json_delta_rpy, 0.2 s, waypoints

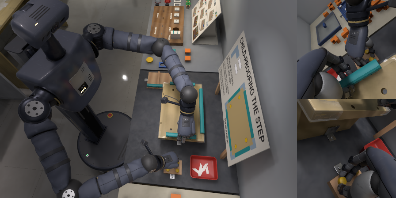R 582 -122 29, 0 0 -100, 70 72 0, 10, tips 15 32 124, 24 58 125, 6 56 125, -10 43 57, -22 42 51. L 603 -18 162, 0 -1 -100, -27 96 -1, 15, tips 14 -32 123, 23 -62 125, 6 -62 124, -10 -43 56, -22 -42 51. Base. Camera 646 -363 1035, -26 47 -85, 92 38 -7

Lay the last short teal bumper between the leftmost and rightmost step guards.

{"right": {"position": {"x": 0.3, "y": -0.8, "z": -5.3}, "grip": 0.00, "thumb": {"thumb_x": 0.0, "thumb_y": 9.0, "thumb_z": -2.0}, "index": {"index_x": -1.1, "index_y": -5.4, "index_z": -1.8}, "middle": {"middle_x": -0.1, "middle_y": -3.6, "middle_z": -1.8}, "ring": {"ring_x": -0.1, "ring_y": 0.1, "ring_z": -0.2}, "little": {"little_x": 0.3, "little_y": 0.0, "little_z": -0.4}}, "left": {"position": {"x": 0.9, "y": -0.1, "z": -0.9}, "rotation": {"roll": 0.1, "pitch": 0.1, "yaw": -0.1}, "grip": 0.00, "thumb": {"thumb_x": 1.7, "thumb_y": -17.0, "thumb_z": -5.9}, "index": {"index_x": -1.2, "index_y": 9.2, "index_z": -3.4}, "middle": {"middle_x": -0.3, "middle_y": 7.9, "middle_z": -3.2}, "ring": {"ring_x": -0.1, "ring_y": -0.3, "ring_z": -0.1}, "little": {"little_x": 0.4, "little_y": 0.0, "little_z": -0.1}}}
